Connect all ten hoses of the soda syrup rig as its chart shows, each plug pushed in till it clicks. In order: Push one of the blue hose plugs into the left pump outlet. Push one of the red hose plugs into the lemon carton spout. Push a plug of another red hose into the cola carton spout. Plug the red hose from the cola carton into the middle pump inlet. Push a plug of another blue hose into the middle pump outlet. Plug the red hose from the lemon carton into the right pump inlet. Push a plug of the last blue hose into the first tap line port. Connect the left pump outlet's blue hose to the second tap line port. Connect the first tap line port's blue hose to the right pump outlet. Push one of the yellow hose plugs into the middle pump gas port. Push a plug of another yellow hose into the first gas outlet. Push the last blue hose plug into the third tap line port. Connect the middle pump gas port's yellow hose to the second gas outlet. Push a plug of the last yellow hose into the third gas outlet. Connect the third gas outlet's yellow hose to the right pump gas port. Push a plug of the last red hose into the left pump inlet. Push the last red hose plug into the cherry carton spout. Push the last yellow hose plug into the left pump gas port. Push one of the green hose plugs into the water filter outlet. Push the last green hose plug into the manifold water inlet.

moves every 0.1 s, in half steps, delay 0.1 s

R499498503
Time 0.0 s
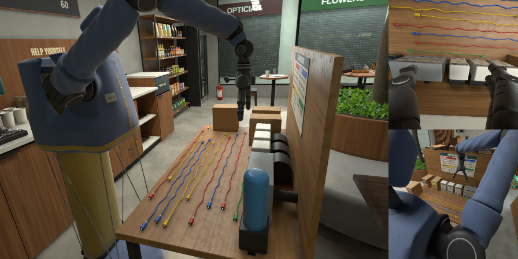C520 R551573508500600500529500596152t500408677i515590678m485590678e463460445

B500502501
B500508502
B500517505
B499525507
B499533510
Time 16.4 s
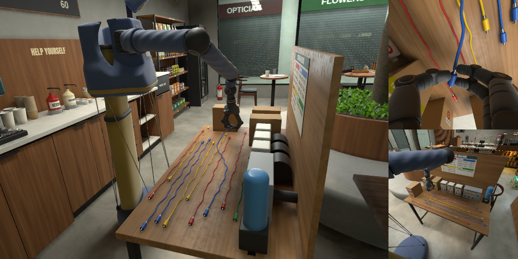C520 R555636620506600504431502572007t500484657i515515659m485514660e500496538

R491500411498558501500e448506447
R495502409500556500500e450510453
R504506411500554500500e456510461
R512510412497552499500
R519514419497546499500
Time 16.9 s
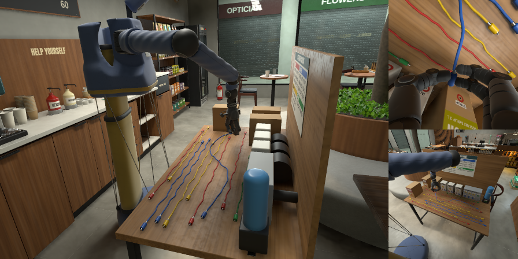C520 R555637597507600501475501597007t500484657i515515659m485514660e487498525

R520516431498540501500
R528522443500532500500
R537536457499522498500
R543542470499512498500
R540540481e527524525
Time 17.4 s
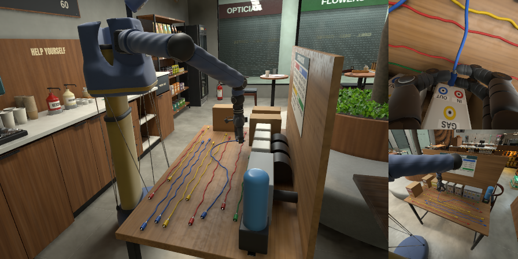C520 R562643579506600498509501600007t500484657i515515659m485514660e483502522

R532530490e524514522
R520520496
R510508497
hold
hold
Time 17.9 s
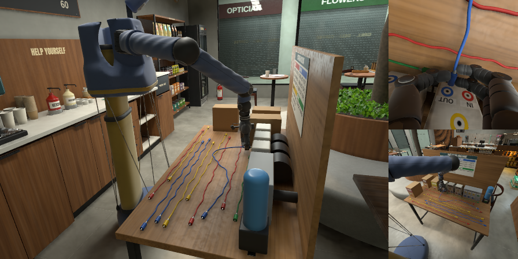C520 R570651575507600498511501599007t500484657i515515659m485514660e488506526

hold
hold
hold
R500498500t500511494i500491495m500488494
R504498499500498500500t500514492i500489494m500486493
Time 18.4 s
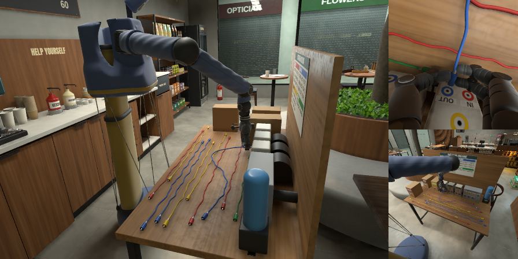C520 R570651575507600498511501599007t500484657i515515659m485514660e488506526

R509498495i500488494
R513498494500498500500t500514492
R513498494m500485492
R510498497
R510496497
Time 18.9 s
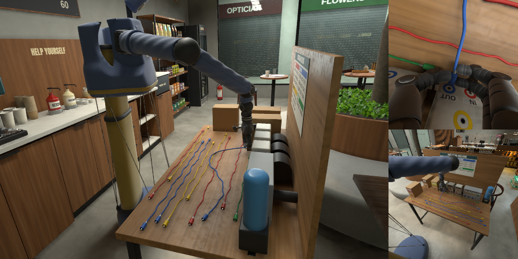C520 R573652574507600498509501600006t500485657i515515659m485514661e489506527

R511496496
R516494497
R518496497
R520496496
R520494496
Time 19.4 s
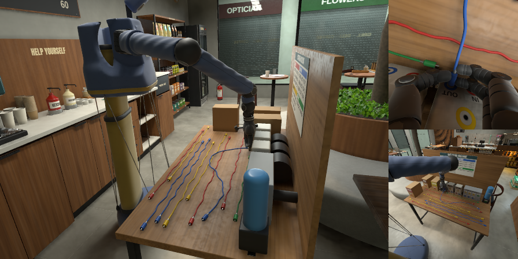C520 R575652573506600498509501600006t500485657i515515659m485514661e490507529

hold
hold
hold
R508496500
R506496500t500508495i500493496m500491494
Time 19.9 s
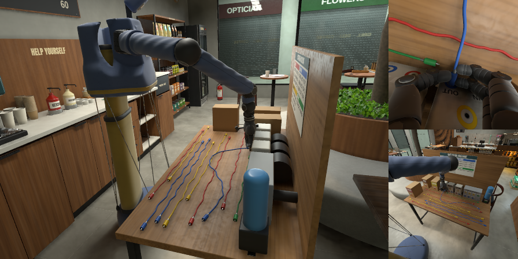C520 R576652573507600498509501600006t500485657i515515659m485514661e490507529

R503496501t500498499i500502499m500501497
R501496502t500491502i500508500m500509499
Rt500490503i500509501m500510500
Rt500490503i500508501m500509501
Rt500492502i500503501m500504501
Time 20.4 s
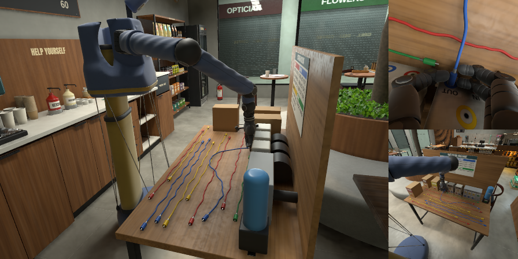C520 R576652573508600498509501600019t500479658i515521659m485520660e490507529

Rt500494500m500501500
R500494500
Rt500498499m500499500
R500494500t500504500i500496500m500496500
R498488501t500506498i500497499m500497499
